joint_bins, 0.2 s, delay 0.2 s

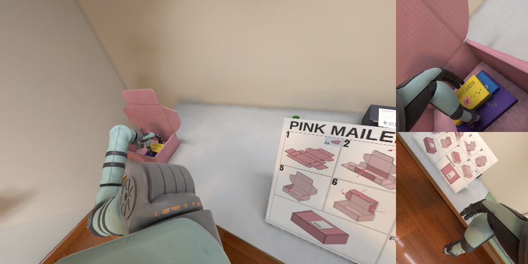R joints 0 87 25 121 127 -78 1, 418 -341 143, 0 0 -100, 64 76 0, 66, tips 13 0 104, 18 78 106, 3 79 105. L joints -35 21 87 103 99 -95 7, 6 682 40, 1 1 -100, -70 -72 -2, 63, tips 13 -1 104, 18 -77 105, 3 -76 105. Torso joints 153. Base. Head 71 34. Camera 148 84 496, 11 78 -61, 92 -32 -23

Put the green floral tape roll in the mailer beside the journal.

128 128 128 128 128 128 128 210 128 128 128 128 128 128 128 128 128 125 130 129 129 131 127 131 215 128 128 128 128 128 128 128 128 128 128 128 128 128 128 128
